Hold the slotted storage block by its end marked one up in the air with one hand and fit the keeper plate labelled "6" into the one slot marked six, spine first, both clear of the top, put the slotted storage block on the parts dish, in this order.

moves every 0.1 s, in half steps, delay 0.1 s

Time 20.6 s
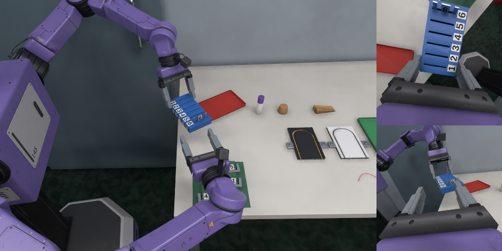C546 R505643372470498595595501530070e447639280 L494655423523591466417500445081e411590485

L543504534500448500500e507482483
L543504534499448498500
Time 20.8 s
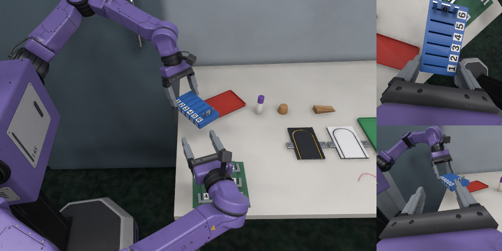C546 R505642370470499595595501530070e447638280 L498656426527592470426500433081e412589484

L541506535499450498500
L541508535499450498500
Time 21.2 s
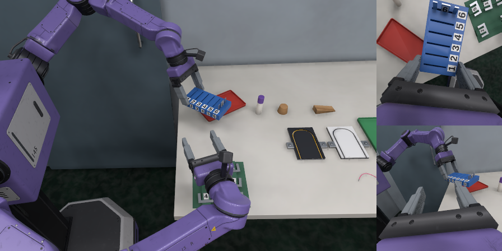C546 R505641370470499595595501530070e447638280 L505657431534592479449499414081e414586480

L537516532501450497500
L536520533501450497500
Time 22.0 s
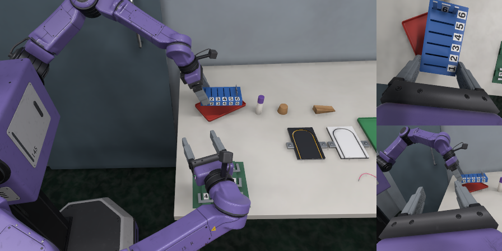C546 R505641370470499595595501530070e447638280 L516666441541591501504499400081e422586471

L512542514502448499500
L507540512501450497500
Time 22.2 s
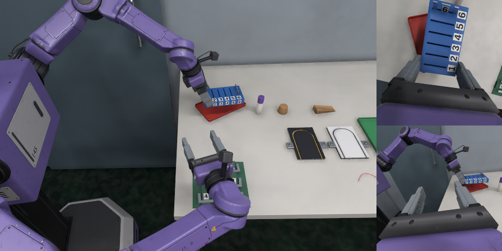C546 R505641370470499595595501530070e447638280 L517670443539592507519499402081e424587467

L505534509501452497500e524504456
L501528506501460497500
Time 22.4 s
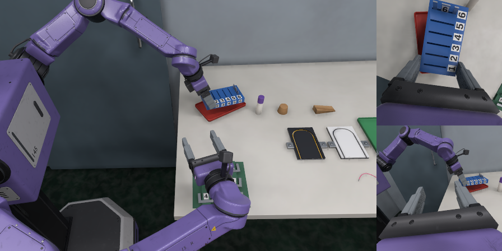C546 R505641370470499595595501530070e447638280 L518673444538591513533500406081e426588464

L499520503501470497500
L499510503501482497500
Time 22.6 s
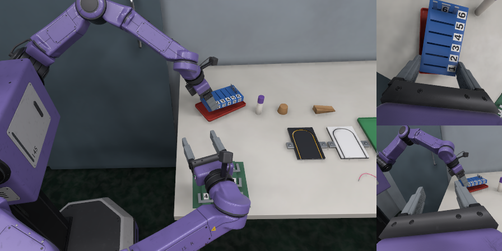C546 R505641370470499595595501530070e447638280 L518676445536591518544500410081e428588461

L498504501
hold
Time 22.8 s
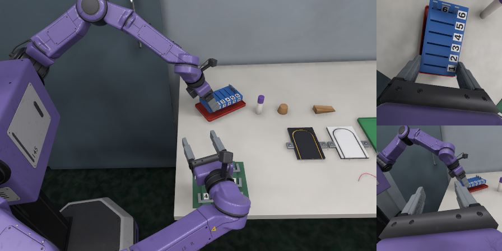C546 R505641370470498595595501530070e447638280 L518677445536591520549500413081e428588460

hold
hold
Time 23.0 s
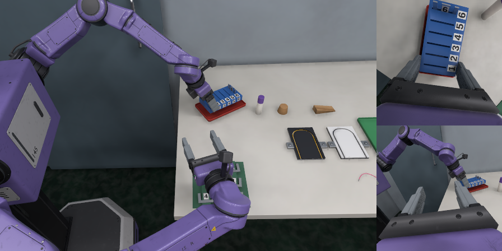C546 R505641370470499595595501530070e447638280 L518677445536591520549499413081e428588460

L500512500
L499524498502500499500
L500530500
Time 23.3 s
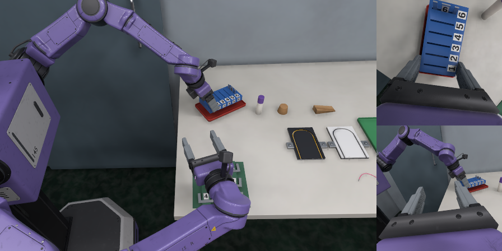C546 R505641370470498595595501530070e447638280 L518678445536591520549499413081e429589460

L500528500
L500520500
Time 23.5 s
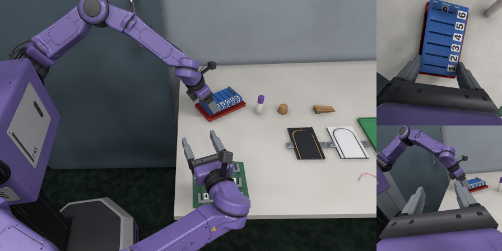C546 R505641370470499595595501530070e447638280 L518681445536591520549500413081e430591460

L498512501
L498506501
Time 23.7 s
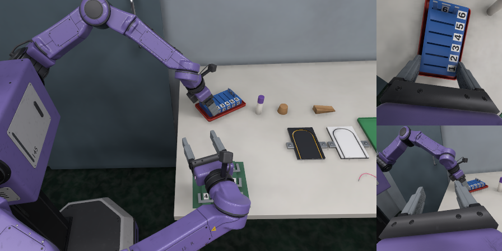C546 R505641370470498595595501530070e447638280 L518683445536591520549500413081e430591460

hold
hold
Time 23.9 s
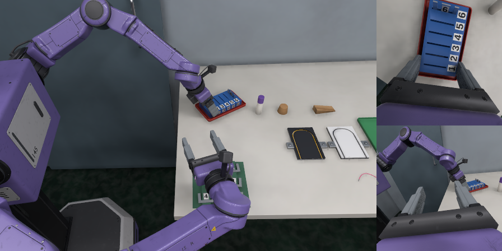C546 R505641370470498595595501530070e447638280 L518683445536591520549500413081e430591460

L500500500500500500512
hold
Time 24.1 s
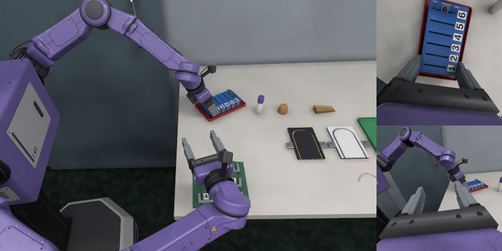C546 R505641370470498595595501530070e447638280 L518683445536591520549500413081e430591460

L500498500
L500486500
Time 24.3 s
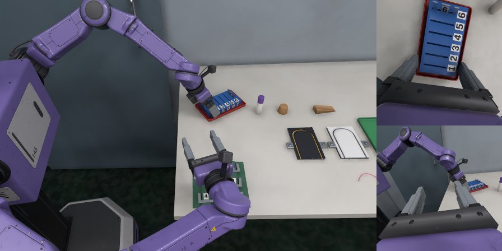C546 R505641370470498595595501530070e447638280 L518683445536591520549500413093e430591460

L499470498
L496454497
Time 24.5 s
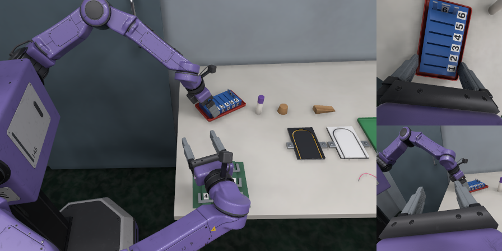C546 R505641370470498595595501530070e447638280 L518682445536591520549500413093e430591460

L491442496
L484426491
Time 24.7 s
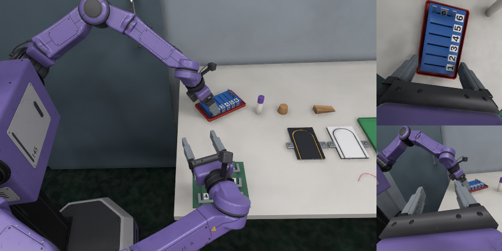C546 R505641370470498595595501530070e447638280 L518678445536591520549500413093e428588460

L476416485
L471414484
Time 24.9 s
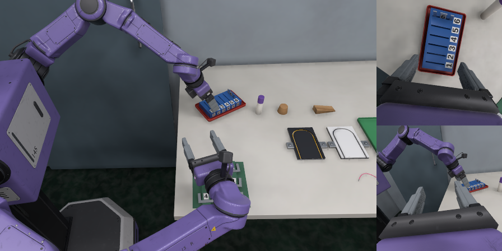C546 R505641370470498595595501530070e447638280 L516672444536591520549500413093e426585461

L469422485501500502500
L475438486
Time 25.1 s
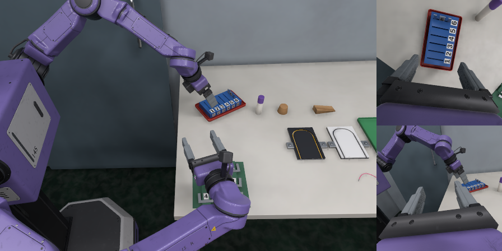C546 R505641370470498595595501530070e447638280 L514665442536591520549500413093e422581461

L481454490
L487474493
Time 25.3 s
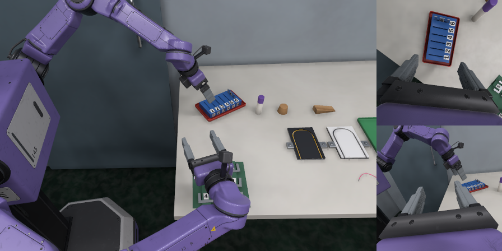C546 R505641370470498595595501530070e447638280 L512660441536591520549500413093e420578461

hold
hold
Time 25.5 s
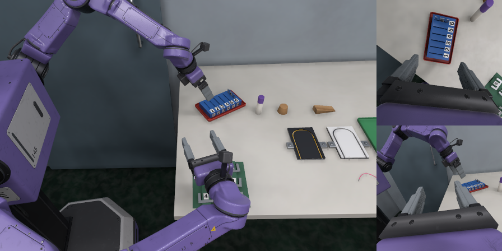C546 R505641370470498595595501530070e447638280 L511658441536591520549500413093e420577462

hold
hold
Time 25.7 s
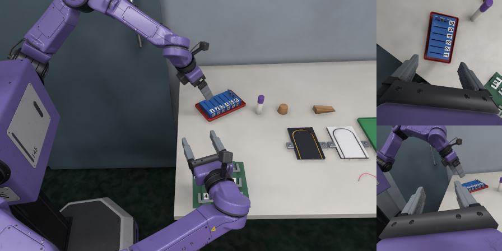C546 R505641370470498595595501530070e447638280 L511658441536591520549500413093e420577462

hold
hold
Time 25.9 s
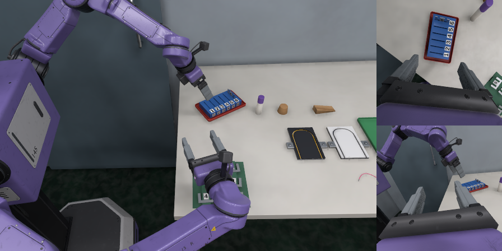C546 R505641370470498595595501530070e447638280 L511658441535591520549500413093e420577462

hold
hold
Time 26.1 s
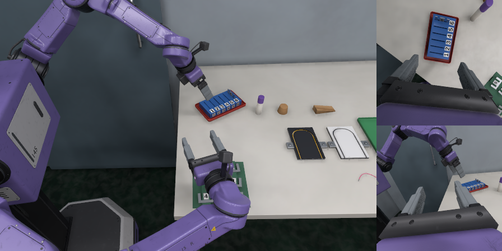C546 R505641370470498595595501530070e447638280 L511658441535591520549500413093e420577462

hold
hold
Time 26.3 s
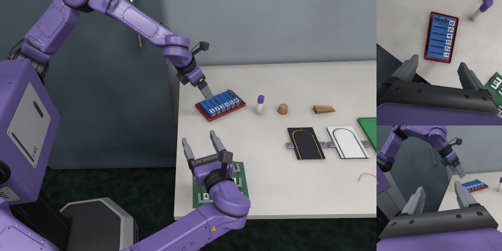C546 R505641370470498595595501530070e447638280 L511658441535591520549500413093e420577462

done
